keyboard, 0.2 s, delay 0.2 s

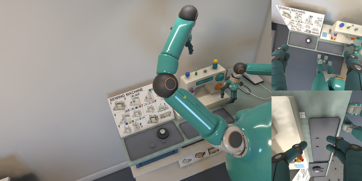R 448 1001 940, -27 95 -13, 33 -3 -94, 45, tips 0 -32 145, 12 31 146, -12 31 146. L 122 537 821, -14 96 24, 90 3 44, 126, tips 0 75 145, 12 -74 147, -12 -74 147. Base. Camera 1136, -11 65 75, 99 17 0

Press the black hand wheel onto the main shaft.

R> a16 f6 s15
